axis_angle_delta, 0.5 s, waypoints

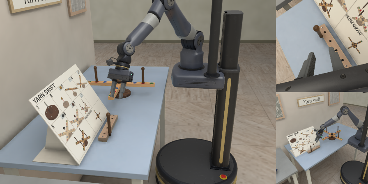R 382 566 171, 12 50 -86, 97 -23 0, 34. Base. Camera 19 1650 670, 21 -89 -39, -98 -22 -4

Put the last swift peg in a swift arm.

position: 1.3 7.1 -7.5; rotation: 0.15 -0.16 0.98 1.2
base: 0.0 0.0 0.0
